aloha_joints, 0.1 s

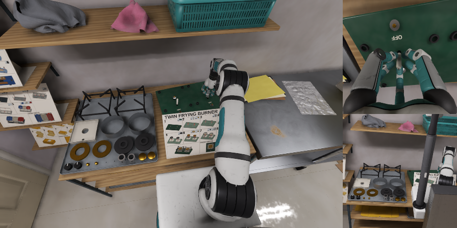R joints 17 67 53 0 60 -53, 741 -209 108, 0 0 -100, 81 59 0, 24, tips 0 -20 146, 19 -6 147, 12 16 147, -12 16 147, -19 -6 147. Torso joints 839. Base. Camera 17 175 896, 59 -8 -81, -14 -99 0
[0.299, 1.163, 0.933, 0.000, 1.041, -0.932, 0.15, 0.000, -0.020, 0.146, 0.019, -0.006, 0.147, 0.012, 0.016, 0.147, -0.012, 0.016, 0.147, -0.019, -0.006, 0.147, 0.839, 0.000, 0.000, 0.000]

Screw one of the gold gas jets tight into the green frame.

[0.299, 1.143, 0.946, 0.000, 1.047, -0.932, 0.16, 0.000, -0.022, 0.146, 0.020, -0.006, 0.147, 0.013, 0.017, 0.147, -0.013, 0.017, 0.147, -0.020, -0.006, 0.147, 0.839, 0.000, 0.000, 0.000]
